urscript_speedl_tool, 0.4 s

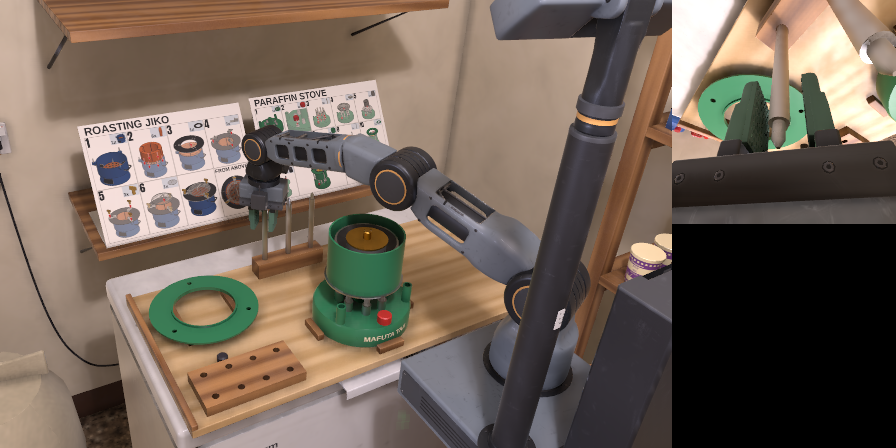R -122 760 1256, -1 100 0, 99 1 -16, 30. Base. Camera 925, 3 52 86, 100 -5 0

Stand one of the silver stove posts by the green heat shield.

speedl(in_tool([0.000, 0.000, 0.000, 0.00, 0.00, 0.00]), a=5)
rq_move(255)
set_base([0.000, 0.000, 0.000])
